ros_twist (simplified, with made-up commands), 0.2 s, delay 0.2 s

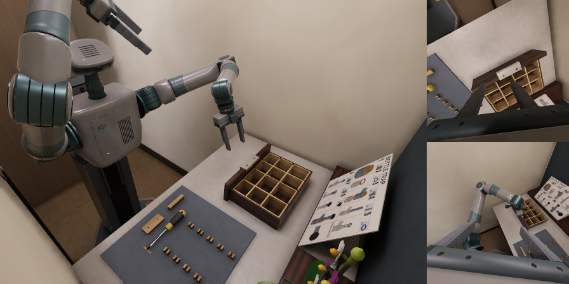R 276 90 677, 18 67 -72, 84 -48 -24, 128. L 545 309 240, 28 9 -96, 35 92 19, 70. Base. Camera 914 -410 849, -45 66 -60, 81 58 3

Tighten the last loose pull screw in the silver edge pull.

right_twist: {linear: {x: 0.000, y: 0.000, z: 0.000}, angular: {x: 0.00, y: 0.00, z: 0.00}}
right_gripper: {position: 0.128}
left_twist: {linear: {x: 0.000, y: 0.002, z: -0.001}, angular: {x: 0.00, y: 0.00, z: 0.00}}
left_gripper: {position: 0.070}
cmd_vel: {linear: {x: 0.000, y: 0.000}, angular: {z: 0.00}}
